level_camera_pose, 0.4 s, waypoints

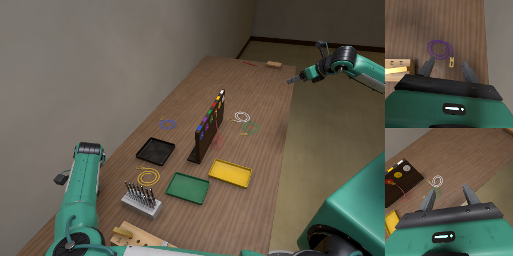R 449 470 860, -40 67 62, 84 -1 54, 70. L -417 664 352, -26 81 -53, -84 8 54, 70. Base. Camera 762, -3 65 76, 100 4 0
R612617465460567562584499554070 L396666338474581447416508554070 B500500500

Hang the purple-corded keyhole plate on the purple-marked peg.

L394676340474582450412500547070
